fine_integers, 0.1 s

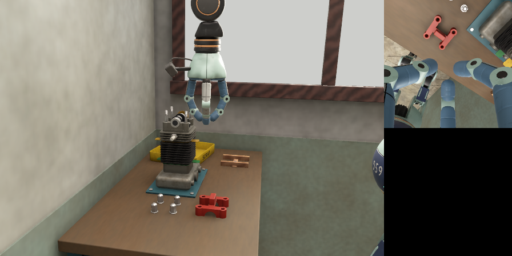R 507 -13 234, -1 -1 -100, -3 -100 1, 21, tips 0 -23 145, 14 8 144, -14 8 144. Base. Camera 520 792 411, 2 -97 -25, -100 -3 1
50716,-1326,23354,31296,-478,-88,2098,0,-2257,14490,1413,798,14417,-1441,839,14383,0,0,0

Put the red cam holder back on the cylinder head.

49837,243,19836,31304,-1155,-153,1216,0,-1892,14461,1389,793,14398,-1470,836,14363,6,1,0
